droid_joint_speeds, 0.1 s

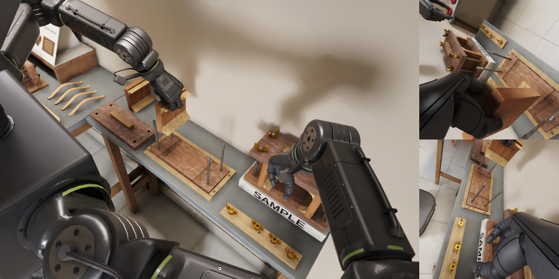R joints 116 73 -116 116 106 -67 -27, 427 -284 241, -12 -24 -96, 39 88 -27, 21, tips 13 16 104, 13 63 105, 5 37 63, -8 34 56, -17 33 50. L joints 108 49 -109 126 79 -55 -7, 448 110 236, 31 29 -90, -16 95 25, 16, tips 13 -23 104, 20 -51 105, 5 -51 105, -8 -35 47, -18 -35 43. Torso joints 758. Base. Camera 66 -385 761, 51 44 -74, 68 -73 3

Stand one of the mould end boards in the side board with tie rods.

[0.00, 0.01, 0.00, 0.00, 0.01, -0.01, -0.01, 0.74, 0.000, 0.000, 0.000, 0.000, 0.000, 0.000, 0.000, 0.000, 0.000, 0.000, 0.000, 0.000, 0.000, 0.000, 0.000, -0.40, 0.12, -0.28, -0.05, -0.63, 0.43, 0.13, 0.99, 0.000, 0.000, 0.000, 0.000, 0.000, 0.000, 0.000, 0.000, 0.000, 0.000, 0.000, 0.000, 0.000, 0.000, 0.000, -0.002, 0.000, 0.000, 0.00]
